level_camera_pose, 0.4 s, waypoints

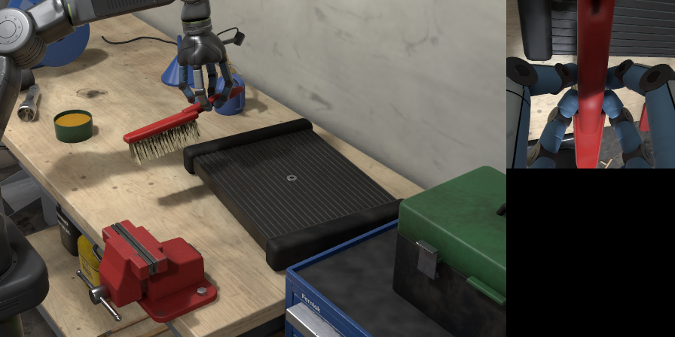R -101 776 1594, 12 98 -15, -21 -12 -97, 24, tips 0 -21 144, 19 4 145, 3 19 145, -19 -4 145. Camera 968, -1 51 86, 100 1 0
R475694649512598485479488403024t500500500i500500500m500500500r500500500

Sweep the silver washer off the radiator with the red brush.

R488695656524597490534482408008t501519489i474480483m484472481r527519481
